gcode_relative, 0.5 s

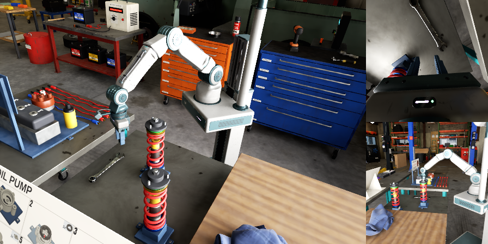R 618 227 159, 0 0 -100, 17 -99 -1, 38. Base. Camera 773 1217 868, -36 -77 -52, -92 38 7

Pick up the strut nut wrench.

G91 G1 X29.9 Y-27.2 Z-88.7 A0.3 B0.0 C25.4 S38.3
